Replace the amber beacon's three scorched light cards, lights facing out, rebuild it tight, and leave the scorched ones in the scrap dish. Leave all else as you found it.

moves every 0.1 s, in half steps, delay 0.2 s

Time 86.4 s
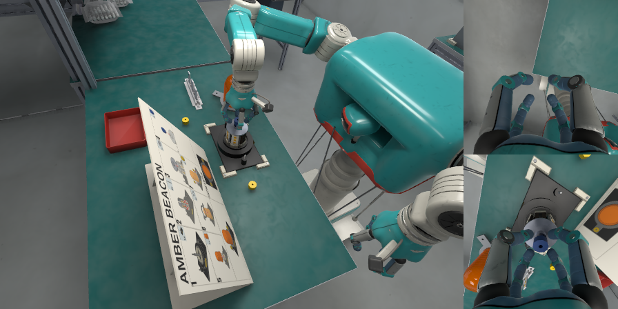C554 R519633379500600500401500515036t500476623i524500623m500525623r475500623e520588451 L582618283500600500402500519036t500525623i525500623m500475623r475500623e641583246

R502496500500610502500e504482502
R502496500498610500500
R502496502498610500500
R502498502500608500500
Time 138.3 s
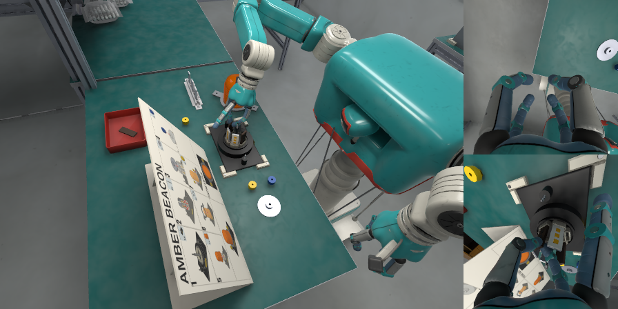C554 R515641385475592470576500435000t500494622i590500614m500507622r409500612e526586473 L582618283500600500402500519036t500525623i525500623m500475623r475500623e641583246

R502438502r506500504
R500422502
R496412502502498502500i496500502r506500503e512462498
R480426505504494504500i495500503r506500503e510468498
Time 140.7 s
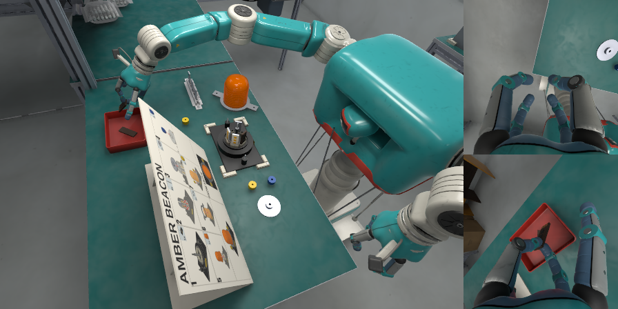C554 R429638399446582482578557525000t500494622i578500621m500507622r424500621e519596449 L582618283500600500402500519036t500525623i525500623m500475623r475500623e641584246

hold
hold
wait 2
R494514500
R488532500500498500500
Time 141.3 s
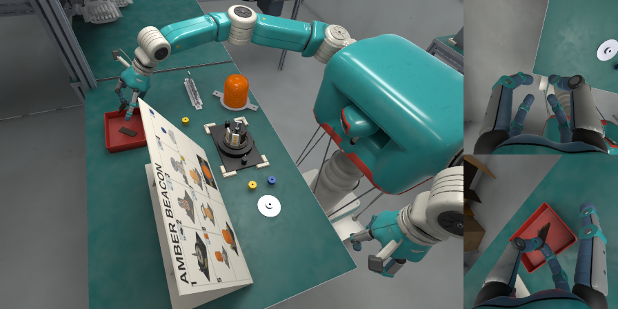C554 R429638399446582482578557525000t500494622i578500621m500507622r424500621e519596449 L582618283500600500402500519036t500525623i525500623m500475623r475500623e641584246

R486544496
R488540496500498502500
R492532496
R494522500
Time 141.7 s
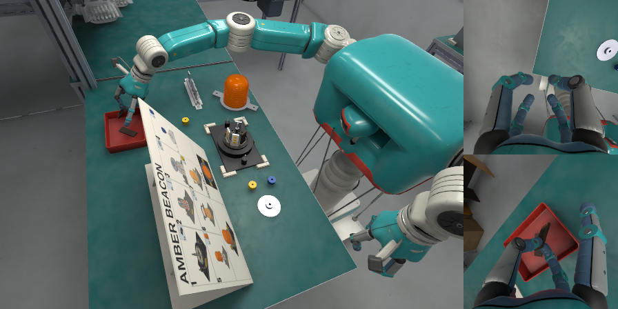C554 R426647399446582482578557526000t500494622i578500621m500507622r424500621e518601445 L582618283500600500402500519036t500525623i525500623m500475623r475500623e641584246

R498510498
R500500500
hold
hold
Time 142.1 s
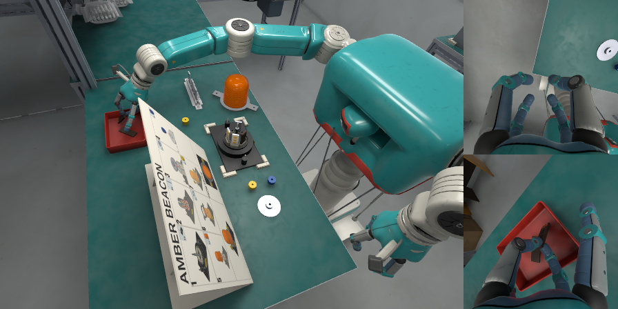C554 R425650398445582482577558526000t500494622i578500621m500507622r424500621e518603443 L582618283500600500402500519036t500525623i525500623m500475623r475500623e641584246

Rt500507496m500489493r501500501
Rt500502499m500496498r501500500
Rt500499500m500501500r500500499
Rt500498500m500502500r499500500
Rt500497500m500503500r499500500
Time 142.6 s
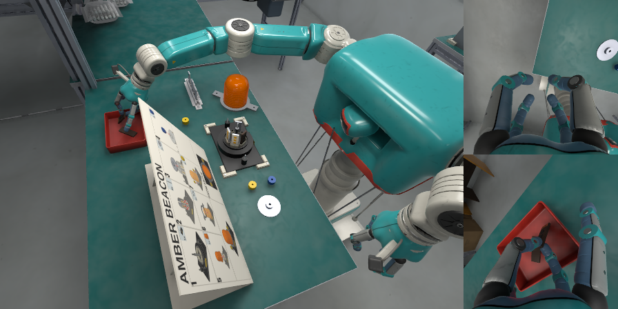C554 R425650398445582482577558526002t500493623i578500621m500508622r425500621e518603443 L582618283500600500402500519036t500525623i525500623m500475623r475500623e641584246

hold
hold
Rt500498500i509500495r491500495
R502494502t500498500i510500494m500501500r487500492
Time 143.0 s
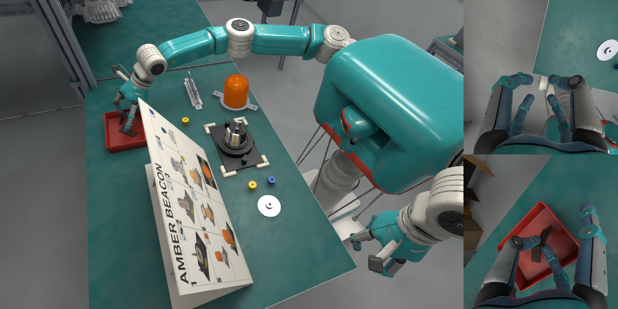C554 R425650398445582482577558526007t500490623i578500621m500511622r423500621e518603443 L582618283500600500402500519036t500525623i525500623m500475623r475500623e641584246

R512480506i509500494r486500492
R526460509i510500492m500501501r488500492
R543434517i509500493r492500494
R555418518t500499501
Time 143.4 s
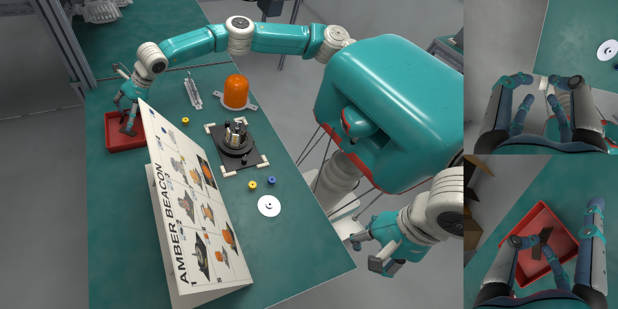C554 R428646399445582482577558526010t500488623i587500616m500512623r408500613e518600448 L582618283500600500402500519036t500525623i525500623m500475623r475500623e641584246

R563416516498502496500i506500495r498500498
R566424508494508492500t500499500r498500498
R580440493486518486500
R597454477477528483500i501500499r497500497
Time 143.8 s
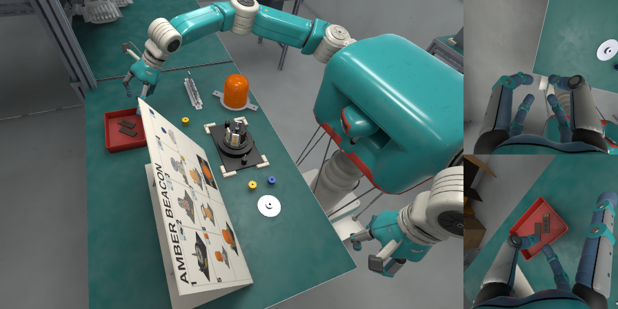C554 R440630402447582482579557523012t500487623i595500609m500512623r406500610e521590462 L582618283500600500402500519036t500525623i525500623m500475623r475500623e641584246

R611470468477530481500
R617484466481528481500
R619492466483524483500r498500498e513478522
R621496464483524485500
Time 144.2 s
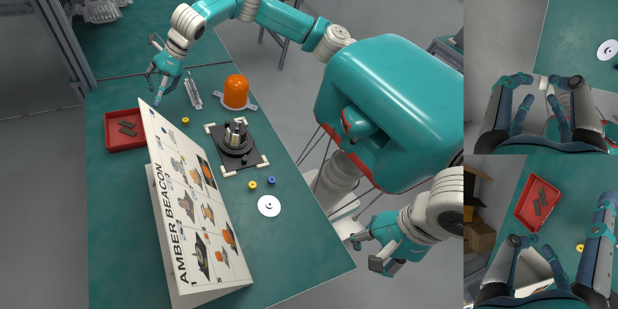C554 R463623396453586479588548497012t500487623i595500609m500512623r406500610e524585469 L582618283500600500402500519036t500525623i525500623m500475623r475500623e641584246

R621498464483524483500
R619498464485524483500
R619498464485524483500
R619498464485524484500
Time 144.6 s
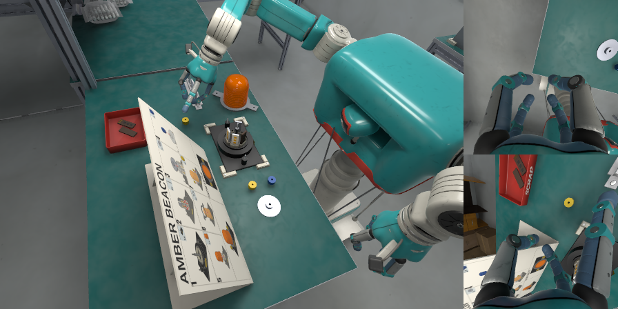C554 R488623388459588476590536477012t500487623i595500610m500512623r406500611e526581471 L582618283500600500402500519036t500525623i525500623m500475623r475500623e641583246

R617498466485524483500
R615502466485526481500e495486470
R603512470485532479500e493492466
R581524477483534477500e493502472
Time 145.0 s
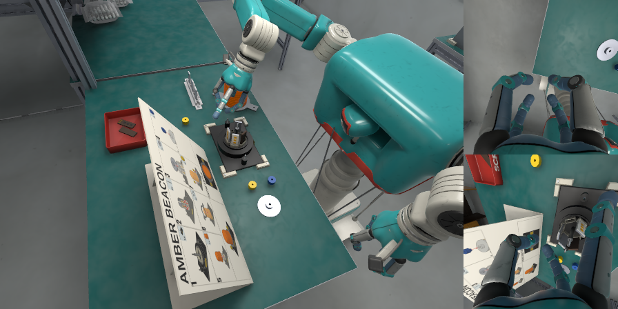C554 R514624380466590473588521457012t500487623i595500610m500512623r406500611e525579466 L582618283500600500402500519036t500525623i525500623m500475623r475500623e641583246

R548530486485532477500
R522530493487526480500
R508518498494516488500
hold
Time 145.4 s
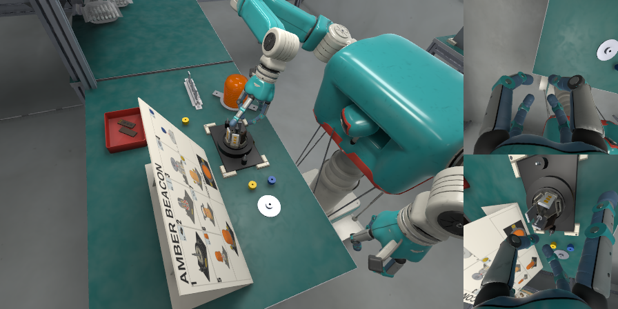C554 R525630376474592471577502437012t500487623i595500610m500512623r406500611e524581462 L582618283500600500402500519036t500525623i525500623m500475623r475500623e641583246

hold
hold
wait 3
R502516502
R502534502
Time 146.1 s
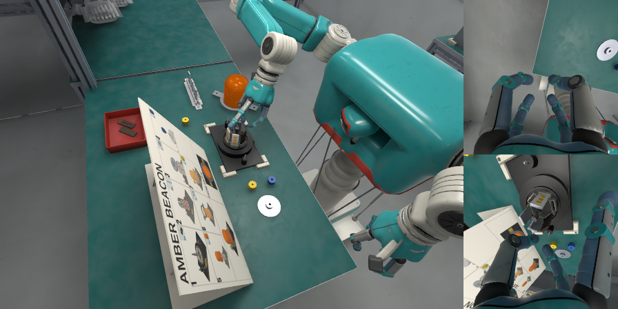C554 R526631376475592471576500435012t500487623i595500610m500512623r406500611e523581462 L582618283500600500402500519036t500525623i525500623m500475623r475500623e641583246

R502540502
R502534502
R502526502
R502520500
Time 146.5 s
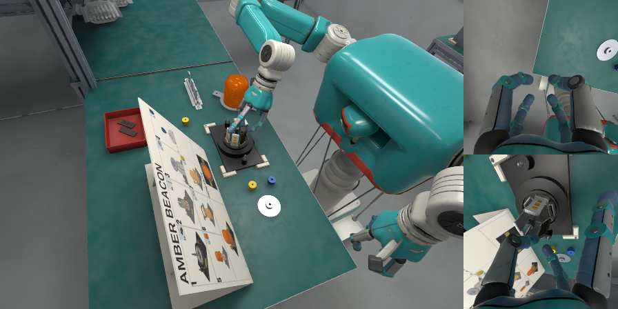C554 R526638376475592471576500435012t500487623i595500610m500512623r406500611e522585462 L582618283500600500402500519036t500525623i525500623m500475623r475500623e641583246

R502510500
hold
hold
Rt500504500m500495500
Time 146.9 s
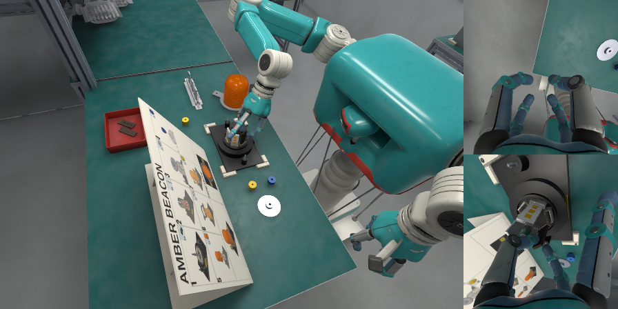C554 R526642376475592471576500435012t500487623i595500610m500512623r406500611e522587462 L582618283500600500402500519036t500525623i525500623m500475623r475500623e641583246

hold
Rt500505500m500494499
Rt500505500m500494499
Rt500505500m500494500
Rt500502498i501500499m500495497r498500498
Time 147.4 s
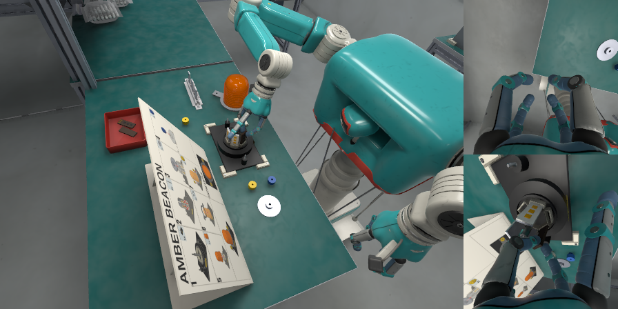C554 R526642376475592471576500435003t500491623i595500610m500508623r406500611e522587462 L582618283500600500402500519036t500525623i525500623m500475623r475500623e641583246

Rt500506495i499500501m500488492r500500499
Rt500510492i496500503m500483487r503500502
R500496502t500511493i494500505m500485490r505500504
R502484502t500511494i494500505r504500503
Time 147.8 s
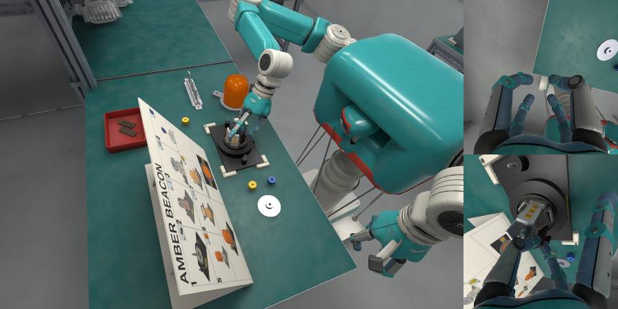C554 R526642376475592471576500435001t500492623i594500610m500506623r408500612e522587462 L582618283500600500402500519036t500525623i525500623m500475623r475500623e641583246

R502466500i495500504r503500502
R502446500i495500503
R500430500e510462508
R498418502
